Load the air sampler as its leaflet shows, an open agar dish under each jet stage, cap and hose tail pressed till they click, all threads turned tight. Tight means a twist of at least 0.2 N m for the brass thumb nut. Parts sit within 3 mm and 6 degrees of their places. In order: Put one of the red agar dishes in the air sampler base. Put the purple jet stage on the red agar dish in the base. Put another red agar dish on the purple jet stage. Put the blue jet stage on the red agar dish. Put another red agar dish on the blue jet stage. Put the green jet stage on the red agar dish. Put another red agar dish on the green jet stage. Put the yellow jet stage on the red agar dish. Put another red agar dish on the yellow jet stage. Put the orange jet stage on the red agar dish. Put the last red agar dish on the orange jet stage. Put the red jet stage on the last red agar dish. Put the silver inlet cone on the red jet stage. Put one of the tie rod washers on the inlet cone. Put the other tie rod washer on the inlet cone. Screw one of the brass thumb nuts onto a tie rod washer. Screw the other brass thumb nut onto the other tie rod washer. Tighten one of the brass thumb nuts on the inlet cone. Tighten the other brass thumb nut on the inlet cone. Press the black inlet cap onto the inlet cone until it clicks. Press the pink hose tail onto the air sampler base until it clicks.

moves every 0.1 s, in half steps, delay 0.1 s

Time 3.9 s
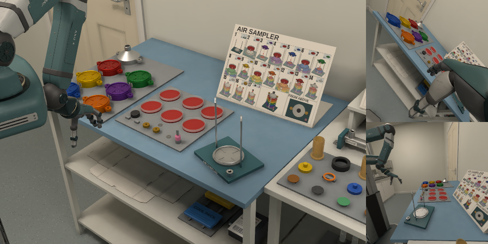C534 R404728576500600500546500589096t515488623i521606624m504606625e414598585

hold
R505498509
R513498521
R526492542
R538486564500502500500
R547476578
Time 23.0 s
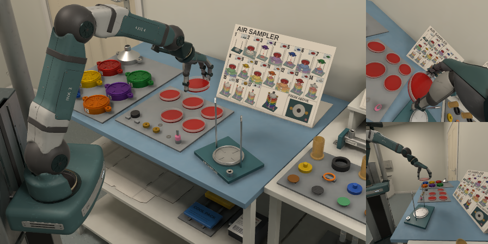C534 R497709613499600500571500570082t515499625i521596626m504596625e423619533

R576498408499522498500
R573504411499520498500
R569512418498520501500
R555530433498516501500
R541550450500512500500
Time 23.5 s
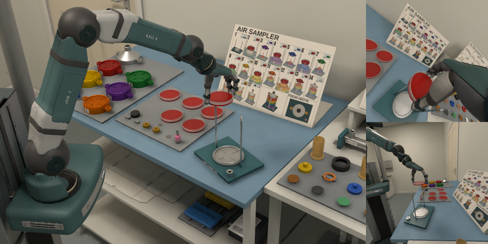C534 R514712592499600500583501556082t515499625i521596626m504596625e428619528

R524578470
R512598484
R505610494500500500500
R501612498
R499610498
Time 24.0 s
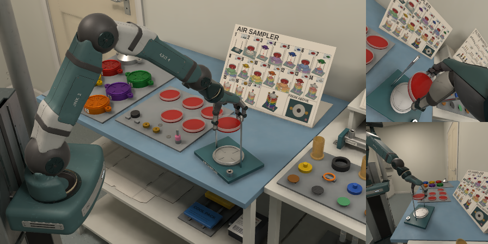C534 R518737588499600500584501554082t515499625i521596626m504596625e439627534

R499602498
R500580500
R498556501
R498528501
hold
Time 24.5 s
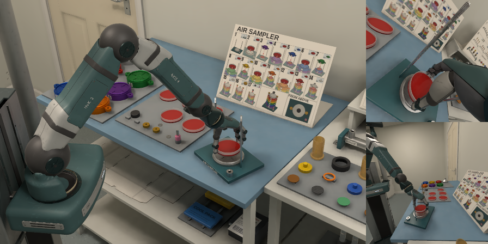C534 R517756588500600500584501554082t515499625i521596626m504596625e447635539

hold
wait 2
R501512498
R503522495
R503526497
R502520499t501507500i499496500m500497500
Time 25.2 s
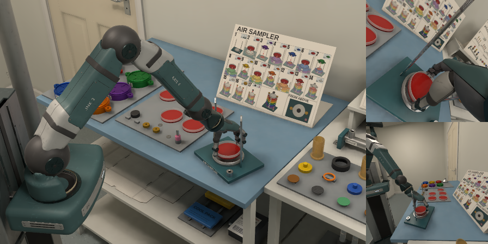C534 R518759588500600500584500554082t515499625i521596626m504596625e449638540

R499512498502500499500t500502500i500499500m500499500
Rt500499500i500501500m500501500
R499502498500500500500t500497500i500503500m500504500
Rt500495500i500505500m500505500
Rt500493499i500506499m500508500
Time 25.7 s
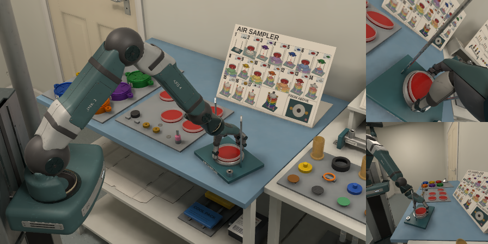C534 R518761588500600500584500554087t515496625i521599626m504598625e450638540

Rt500494499i500505499m500505500
R500498500i500501500
Rt500499500
hold
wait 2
R500478500
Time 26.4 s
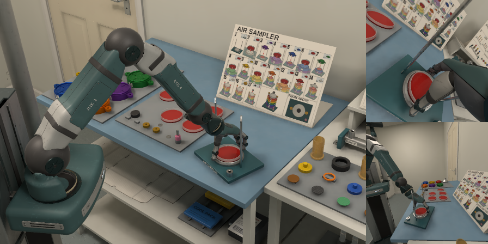C534 R518761588500600500584500554096t515490624i521603625m504604625e450638540

R500452500
R500424500
R499406498
R500394500
R500390500
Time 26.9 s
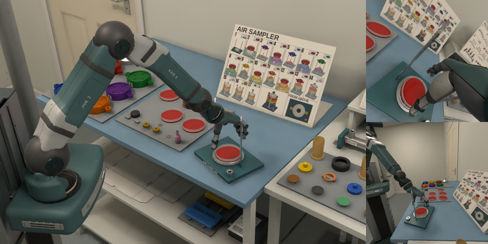C534 R518744588500600500584500554096t515490624i521603625m504604625e441628534

R498388501
R495390504t500496498i500505497m500505498
R482398518500494500500t500487494i500518489m500517490
R467410535500490500500t500482490i500518489m500517490
R448436556500486500500t504486492
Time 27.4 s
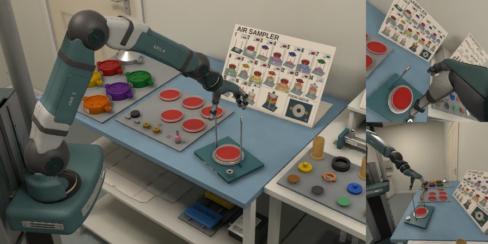C534 R515716590501600500583499556096t515482620i521613619m504614620e428619528

R434462570501482502500t500492495
R426484579498478501500t500497497
R423496582500478500500
R421502585500478500500t499500499
R421506583500478500500
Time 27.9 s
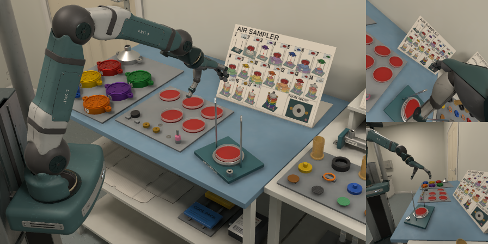C534 R498709609501600500572500570096t516471613i521622614m504622615e422618531

R423514582500478500500
R423520582501480502500
R421524583501480502500
R422526580502480499500
R422530580502480499500
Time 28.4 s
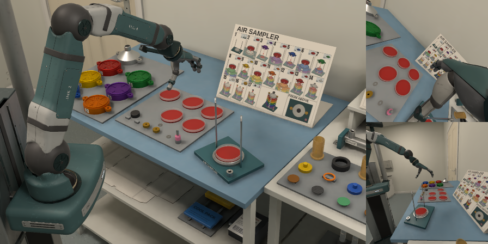C534 R479713629500600499557500582096t515472613i521622614m504622615e420621540

R421530578500480500500
R424530580501482502500
R424530580502482501500
R423530578502482499500
R421528578500482500500
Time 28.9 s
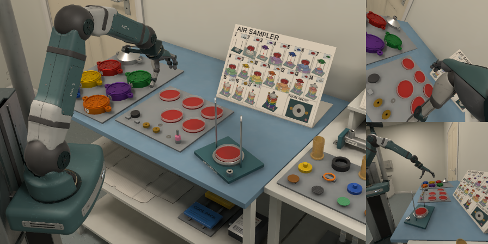C534 R460721650500600500542500591096t515472613i521622614m504622615e418627553

R421530578500484500500
R423530578502484499500
R423530578502484499500
R423528578502484499500
R423530578500486500500
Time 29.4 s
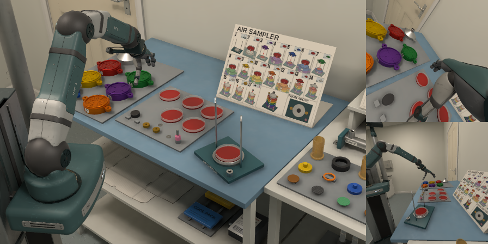C534 R440729670500600500527500596096t515472613i521622614m504622615e413638567

R423530578500486500500
R423530576502486499500
R425530575502488499500
R429538574502488501500
R433548569502490499500
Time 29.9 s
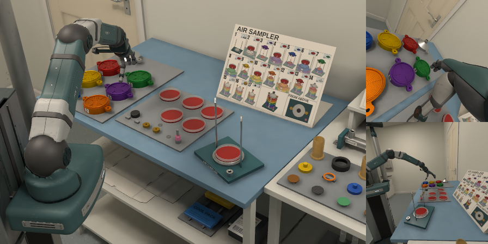C534 R421737690500600499515501599096t515472613i521622614m504622615e407656581

R449566551502492499500
R466578533502494499500
R484572517
R494552506
R498526501
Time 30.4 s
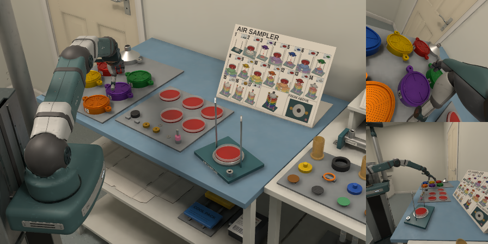C534 R412754701500600500509500600096t515472613i521622614m504622615e405673588

R499508498
hold
hold
hold
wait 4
R500518500
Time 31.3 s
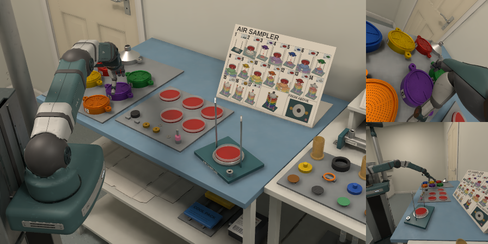C534 R411756701500600500509500600096t515472613i521622614m504622615e405674589

R498536499
R498544499
R498536501500500500500
R500522500
R500508500
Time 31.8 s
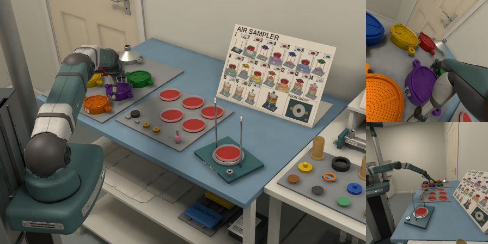C534 R411765701500600500509500600096t515472613i521622614m504622615e405679590

hold
Rt500502502i500495504m500495504
hold
Ri500495504m500495504
Rt500502501i500496502m500494503
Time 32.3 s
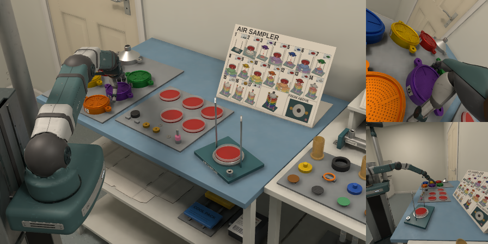C534 R411765701500600500509500600096t515474615i521618617m504618619e405679590

Rt500503501i500499500m500494503
Rt500504502m500495503
Rt500504503m500496503
Rt500504503m500501500
Rt500504502
